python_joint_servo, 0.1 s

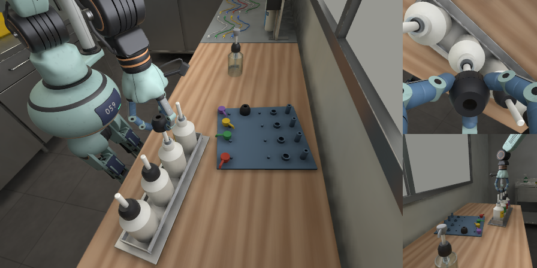R joints 25 22 110 4 41 57, 428 -194 230, 5 -1 -100, 9 -100 1, 36, tips 0 -26 146, 22 12 146, -23 13 145. Torso joints 319. Base. Camera 642 -504 556, -23 64 -73, 97 23 -10
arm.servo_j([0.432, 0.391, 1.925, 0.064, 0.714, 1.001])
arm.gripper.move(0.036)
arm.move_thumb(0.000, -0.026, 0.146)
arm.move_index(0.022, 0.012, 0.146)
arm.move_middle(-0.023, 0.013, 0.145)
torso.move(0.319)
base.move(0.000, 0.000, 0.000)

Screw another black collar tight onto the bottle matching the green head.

arm.servo_j([0.429, 0.424, 1.941, 0.079, 0.661, 0.991])
arm.gripper.move(0.021)
arm.move_thumb(0.000, -0.013, 0.141)
arm.move_index(0.007, 0.003, 0.138)
arm.move_middle(-0.007, 0.004, 0.138)
